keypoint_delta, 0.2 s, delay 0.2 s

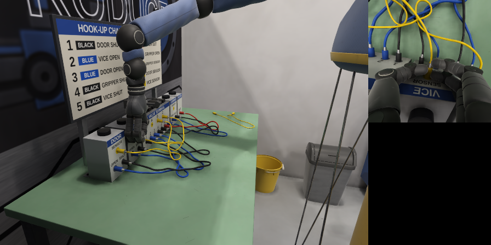R -166 346 781, 0 100 0, -17 0 -99, 4, tips 0 -15 158, 15 12 159, -15 12 160. Base. Camera 1287, 0 33 94, 100 0 0

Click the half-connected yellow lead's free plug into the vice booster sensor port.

R497500500506500529496500471t500485502i500513500m500516500 B500500500
